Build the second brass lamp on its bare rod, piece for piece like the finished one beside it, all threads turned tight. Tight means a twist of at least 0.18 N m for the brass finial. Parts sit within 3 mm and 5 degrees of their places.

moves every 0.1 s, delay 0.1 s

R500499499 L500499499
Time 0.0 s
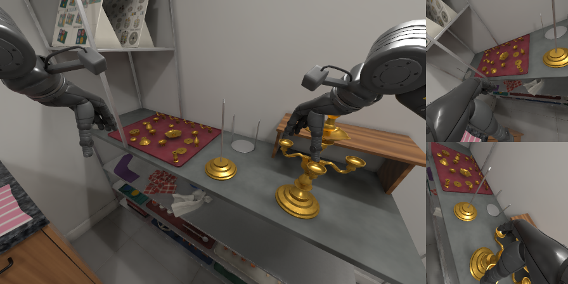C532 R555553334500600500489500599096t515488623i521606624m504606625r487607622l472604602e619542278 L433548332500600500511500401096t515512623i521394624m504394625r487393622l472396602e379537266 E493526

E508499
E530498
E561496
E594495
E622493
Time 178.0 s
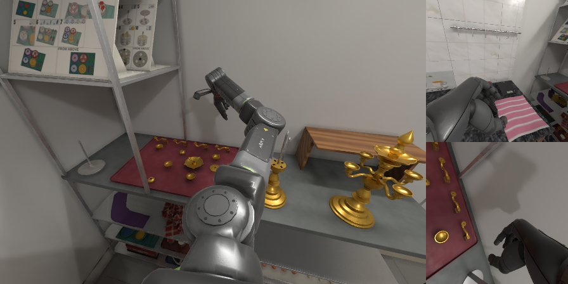C532 R519582444546588491487516598011t515528624i515565625m506544575r490540566l478539560e535553358 L412556159503572570595520476040t515480624i521426625m504426625r488425622l473423609e502551092 E418532

R512524528508515491500
R507533519507514490500
R502542510507514490500
R499549504507514491500
R497547501506512493500
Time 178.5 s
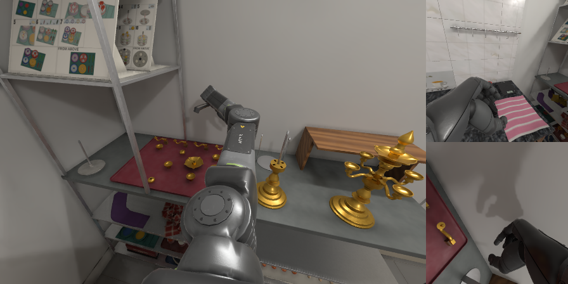C532 R525602453557581487516505599011t515528624i515565625m506544575r490540566l478539560e521556362 L412556159503572570595520476040t515480624i521426625m504426625r488425622l473423609e502551092 E418532

R497539500504508496500
R498528499502504498500
R499520499
R499523499
R498528499
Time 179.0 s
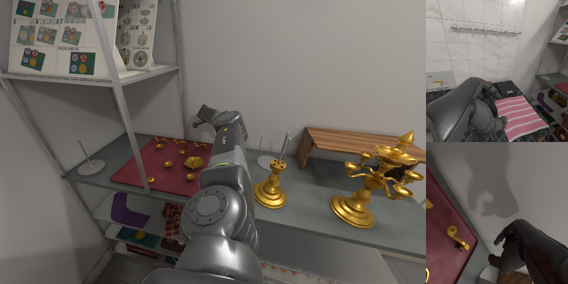C532 R525618453560579485524501597011t515528624i515565625m506544575r490540566l478539560e513560364 L412556159503572570595520476040t515480624i521426625m504426625r488425622l473423609e502551092 E418532

R498525499
R498516500
R498507500
hold
hold
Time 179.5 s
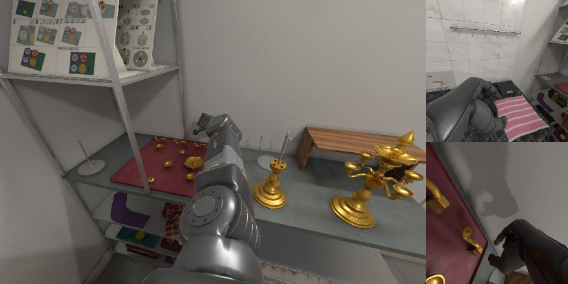C532 R524627453560579485524501597011t515528624i515565625m506544575r490540566l478539560e509563364 L412556159503572570595520476040t515480624i521426625m504426625r488425622l473423609e502551092 E418532

hold
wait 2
R498498498
hold
hold
R498498499
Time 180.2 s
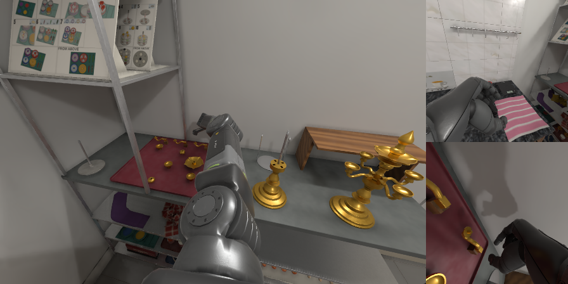C532 R524626453559579485524501597011t515528624i515565625m506544575r490540566l478539560e510562364 L412556159503572570595520476040t515480624i521426625m504426625r488425622l473423609e502551092 E418532

hold
R498499499
R499503498
R499507497
R499514497501499499500
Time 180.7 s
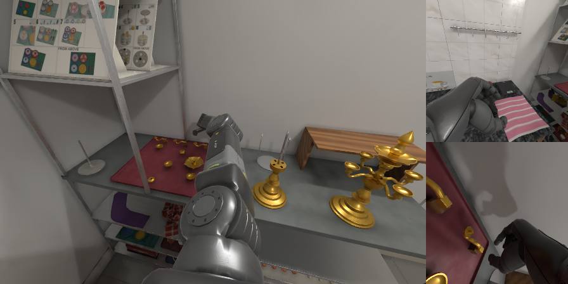C532 R524628453560579485524501597011t515528624i515565625m506544575r490540566l478539560e510563364 L412556159503572570595520476040t515480624i521426625m504426625r488425622l473423609e502551092 E418532

R499520497
R499520498
R499515499
R499507499
hold
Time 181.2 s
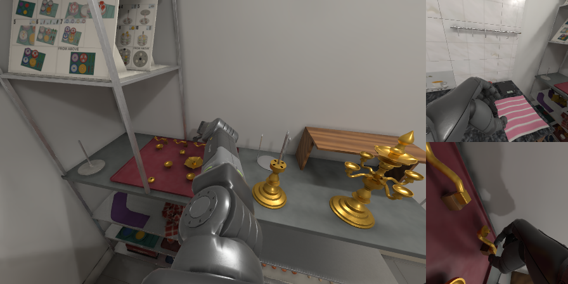C532 R524637452560579486523500597011t515528624i515565625m506544575r490540566l478539560e506567364 L412556159503572570595520476040t515480624i521426625m504426625r488425622l473423609e502551092 E418532

hold
Rt500502500i500498500
Rt500505500i500495500
hold
Rt500504500i500495500
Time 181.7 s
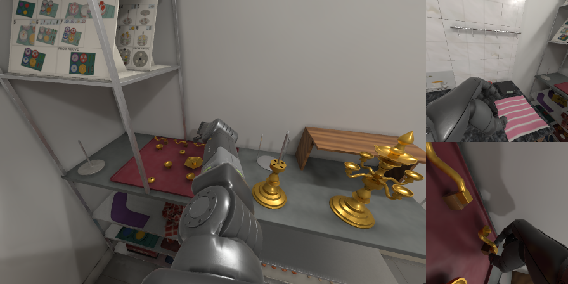C532 R524637452560579486523500597005t515532624i516561626m506544575r490540566l478539560e506567364 L412556159503572570595520476040t515480624i521426625m504426625r488425622l473423609e502551092 E418532

Rt500503500i501495500
Rt500503500i501495500
Rt500504500i500499499
R499499499t500504499i501493498m500500499
Rt501515494i503482493m500500497r500500497l501500498
Rt503526489i505472487
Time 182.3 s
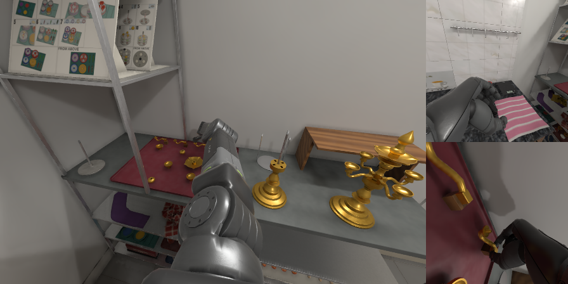C532 R524637452560579486523500597000t515535624i516558626m506544574r490540566l479539559e506567364 L412556159503572570595520476040t515480624i521426625m504426625r488425622l473423609e502551092 E418532

Rt503529486i505470484m500500497r500500497l501500497
Ri505470484m500500497r500500497
Rm500500497r500500497l501500498
Rm500500497r500500497l500500498
Rm500500497r500500497l500500498
